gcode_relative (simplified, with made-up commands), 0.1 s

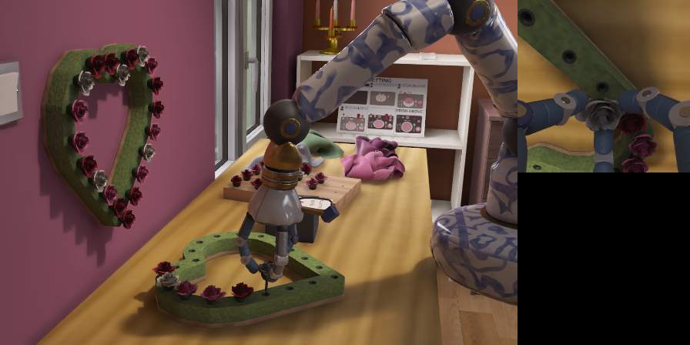R 505 278 87, 10 -1 -99, 49 87 5, 29, tips 0 -23 145, 19 11 145, -20 11 146. Base. Camera 305 1253 529, 21 -94 -27, -97 -22 1

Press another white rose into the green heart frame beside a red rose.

G91 G1 X0.1 Y0.0 Z-3.6 A0.0 B0.0 C0.0 S14.7
